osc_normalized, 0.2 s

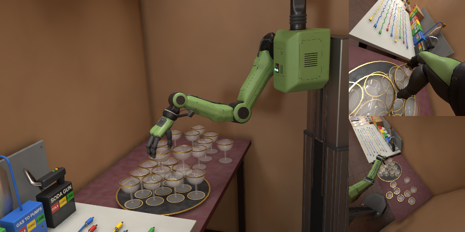R 639 -35 219, 7 -12 -99, 85 53 -1, 77, tips 15 2 125, 23 93 126, 7 94 125, -10 43 56. Base. Camera 829 1385 774, -17 -95 -28, -98 20 -8

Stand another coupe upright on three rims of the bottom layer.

[0.001, 0.001, -0.017, 0.000, 0.000, 0.000, -0.28, -0.001, -0.016, 0.001, -0.003, 0.010, 0.005, 0.001, 0.012, -0.001, 0.000, 0.000, 0.000, 0.000, 0.000, 0.000]
